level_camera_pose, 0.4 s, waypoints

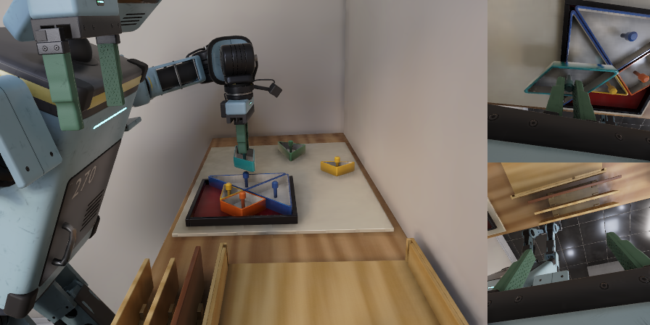R -170 84 471, 0 100 0, -8 0 -100, 110. L -19 300 1002, 1 100 1, -18 1 -98, 14. Base. Camera 1315, -2 32 95, 100 6 0
R458521368500600500492500400110 L495575501501600501482501402014 B500500500

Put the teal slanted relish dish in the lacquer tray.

L476577485500600500479500402008
